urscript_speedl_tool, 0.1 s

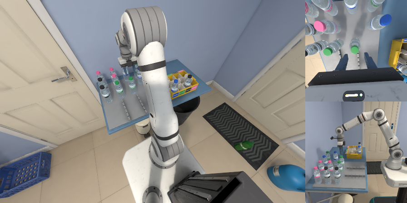R -162 465 616, 0 100 1, 89 0 45, 50. Base. Camera 692, 0 80 60, 100 0 0

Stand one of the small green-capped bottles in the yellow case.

speedl(in_tool([0.005, -0.009, 0.047, 0.00, 0.00, 0.00]), a=5)
rq_move(138)
set_base([0.000, 0.000, 0.00])
